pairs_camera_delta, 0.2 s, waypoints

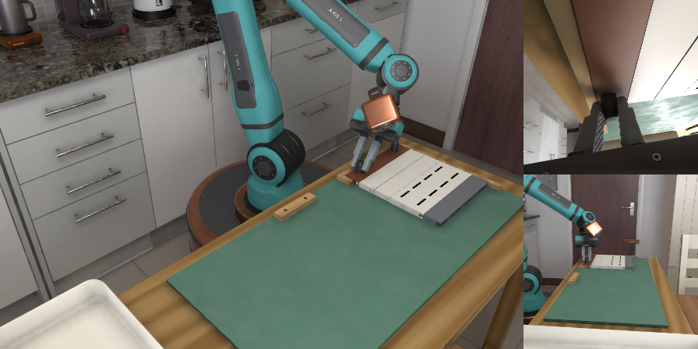R 229 -23 1112, -38 92 -1, 80 32 -50, 18. Camera 1377, -1 -84 -55

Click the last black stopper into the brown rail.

position x=+0 y=+8 z=+5 rotation rx=+0.2 ry=+0.1 rz=-0.1 grip=-17
